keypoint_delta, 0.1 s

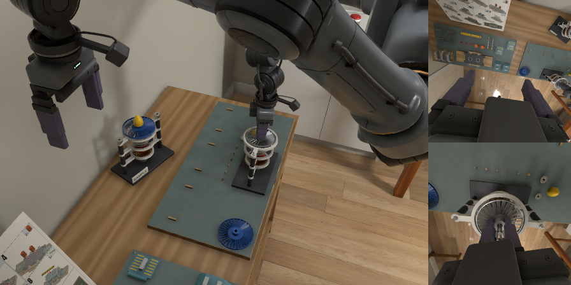R 175 849 967, -1 100 0, 4 0 100, 21. L -210 417 499, 0 100 0, 32 0 95, 94. Base. Camera 1042, 2 68 73, 100 -3 0

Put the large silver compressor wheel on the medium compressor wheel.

R499506500502501489503500511 L500500500
